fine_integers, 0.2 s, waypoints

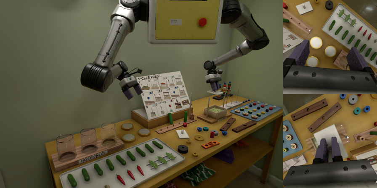R 319 -369 241, -48 -14 -87, -29 96 0, 12. L 93 214 279, -35 -51 -79, -84 55 2, 94. Base. Camera -874 232 594, 95 -5 -31, -5 -100 0
31911,-36940,24052,3796,-25950,985,1218,9259,21357,27938,12037,-22149,3899,9400,0,0,0

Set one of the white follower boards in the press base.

33898,-39995,20052,3682,-25965,955,35,9264,21388,27946,12036,-22151,3891,9400,-13,5,0
